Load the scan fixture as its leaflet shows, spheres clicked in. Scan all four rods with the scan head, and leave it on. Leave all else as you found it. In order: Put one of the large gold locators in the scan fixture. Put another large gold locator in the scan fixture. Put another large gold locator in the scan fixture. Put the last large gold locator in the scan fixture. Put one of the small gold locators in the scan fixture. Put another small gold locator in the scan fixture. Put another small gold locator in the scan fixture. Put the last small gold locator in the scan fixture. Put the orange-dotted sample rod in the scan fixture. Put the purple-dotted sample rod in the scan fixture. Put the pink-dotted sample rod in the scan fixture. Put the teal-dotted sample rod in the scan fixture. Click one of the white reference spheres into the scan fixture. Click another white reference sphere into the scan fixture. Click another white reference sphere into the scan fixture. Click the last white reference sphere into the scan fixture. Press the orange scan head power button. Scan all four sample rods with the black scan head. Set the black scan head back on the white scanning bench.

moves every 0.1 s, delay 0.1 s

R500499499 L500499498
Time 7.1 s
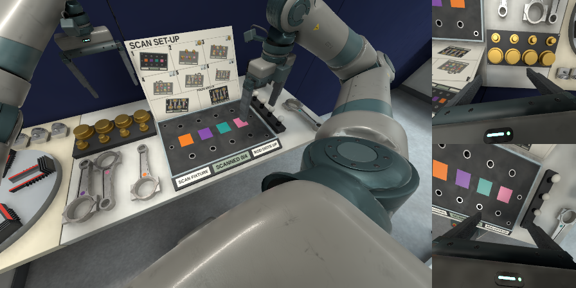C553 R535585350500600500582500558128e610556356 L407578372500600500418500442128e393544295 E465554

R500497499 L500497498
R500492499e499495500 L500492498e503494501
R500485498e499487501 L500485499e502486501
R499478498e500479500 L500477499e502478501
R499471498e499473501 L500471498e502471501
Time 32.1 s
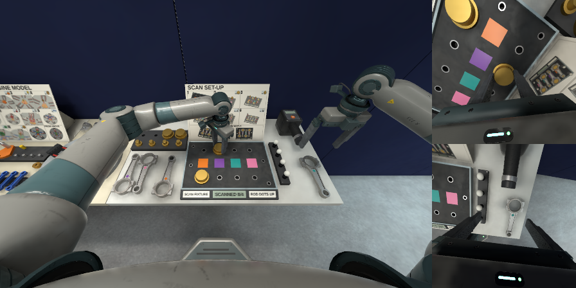C550 R603615345500600500600500500128e654569281 L503647367500600500436500577054e423579339 E500550

hold
L499499499
L499493499
L499482499
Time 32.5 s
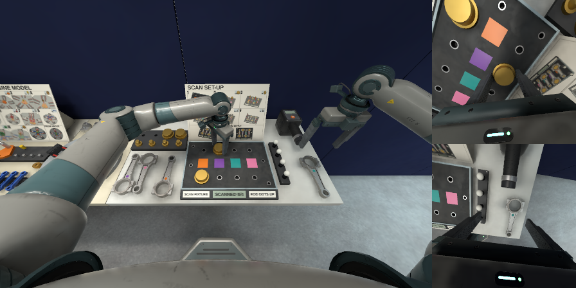C550 R603615345500600500600500500128e654569281 L503647368500600500436500577067e422579339 E500550

L492471501
L480464506
L464467512
L449478518
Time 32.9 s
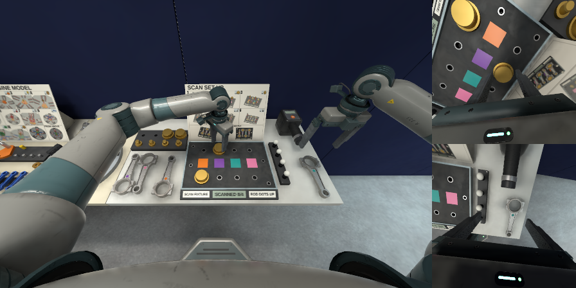C550 R603615345500600500600500500128e654569281 L501640368500600500436500577067e420575340 E500550

L440489521e456488491
L435496523
L434498524
L434499523
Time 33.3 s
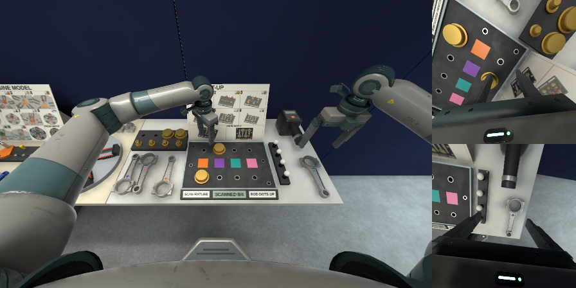C550 R603615345500600500600500500128e654569281 L484635375501600500436500577067e407571337 E500550

L434498523
L433499523
L433499524
L433499524
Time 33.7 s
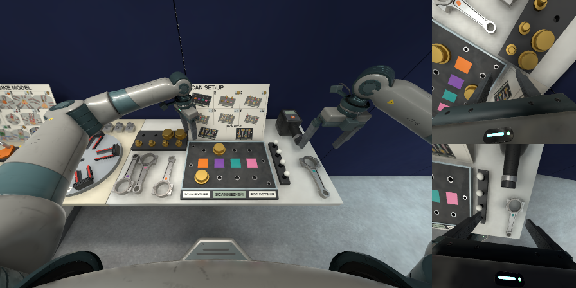C550 R603615345500600500600500500128e655569281 L463635382501600500436501577067e394570332 E500550

L434500523e474494487
L436501522e477494488
L445504519e482496490
L457509515
